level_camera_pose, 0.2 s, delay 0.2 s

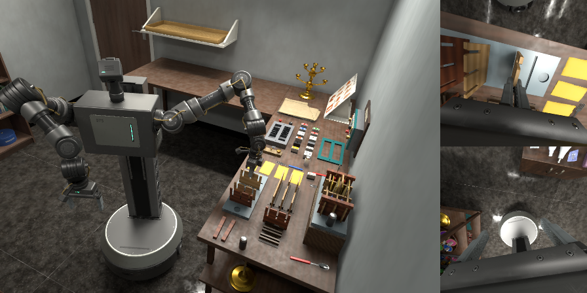R -496 901 785, 0 100 0, -100 0 4, 110. L 217 954 1092, -3 100 0, 41 1 91, 5. Base. Camera 1063, 3 58 81, 100 -6 0
R376725446500600500400500504110 L554739523497600500541501591005 B500500500

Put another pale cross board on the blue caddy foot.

L555740522496600501541501591000
